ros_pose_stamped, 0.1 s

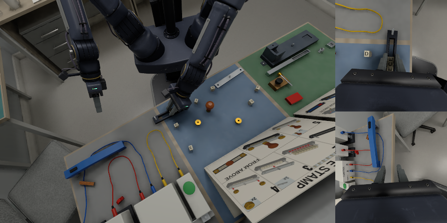R 397 -384 129, 53 -24 -81, -82 -37 -43, 32. L 440 -98 34, 14 -48 -87, -96 -26 -1, 21. Camera 734 -87 705, -40 -3 -92, 18 98 -12
right_pose: {position: {x: 0.3971, y: -0.3840, z: 0.1294}, orientation: {x: -0.773, y: 0.556, z: -0.300, w: 0.061}}
right_gripper: {position: 0.0320}
left_pose: {position: {x: 0.4396, y: -0.0977, z: 0.0338}, orientation: {x: 0.768, y: -0.587, z: 0.207, w: 0.152}}
left_gripper: {position: 0.0209}

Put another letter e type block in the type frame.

left_pose: {position: {x: 0.4394, y: -0.0975, z: 0.0334}, orientation: {x: 0.768, y: -0.587, z: 0.206, w: 0.151}}
left_gripper: {position: 0.0321}
